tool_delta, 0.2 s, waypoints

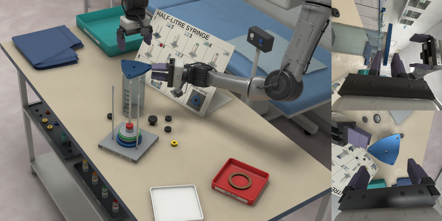R -56 886 1592, 0 100 0, -85 0 -53, 94. L 22 991 1580, -100 0 8, 0 -100 0, 26. Base. Camera 1191, 4 59 80, 100 -6 0

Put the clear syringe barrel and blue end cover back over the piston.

R500500500 L499500513500500500500 B500500500
